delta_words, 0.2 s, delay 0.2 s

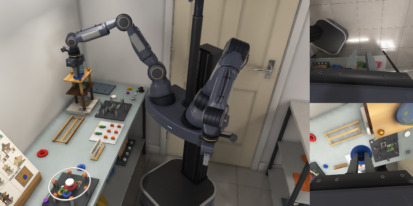R -462 813 1514, 0 100 0, 44 0 90, 14. L 230 839 828, 1 100 0, -35 0 -94, 22. Base. Camera 1165, 1 56 83, 100 -2 0

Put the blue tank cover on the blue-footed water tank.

R left 14 up 53 away 88 cw 1 close 14 L right 0 B500500500
